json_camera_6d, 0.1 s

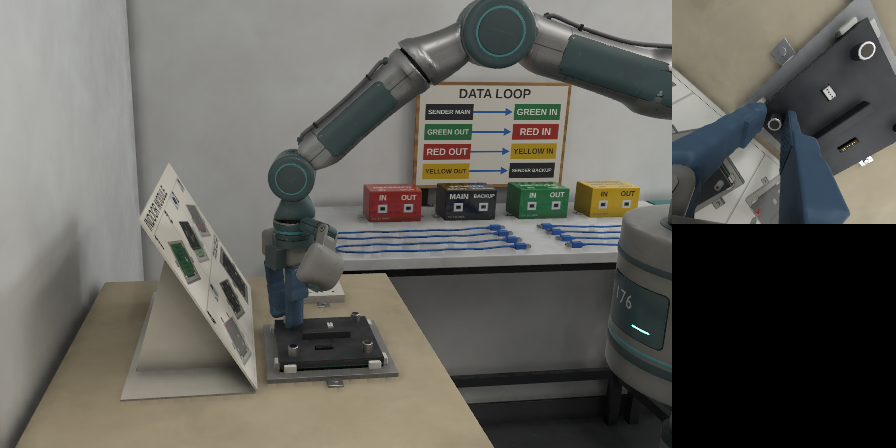R -74 160 1141, -2 96 27, 65 21 -73, 23. Base. Camera 498, 2 -96 -27
{"arm": {"position": [-0.074, 0.160, 1.141], "rotation": [0.759, -0.159, 0.631, 0.651, 0.214, -0.728], "gripper": 0.023}, "base": [0.000, 0.000, 0.000]}

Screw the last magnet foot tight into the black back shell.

{"arm": {"position": [-0.072, 0.160, 1.145], "rotation": [0.373, -0.239, 0.897, 0.928, 0.115, -0.355], "gripper": 0.023}, "base": [0.000, 0.000, 0.000]}
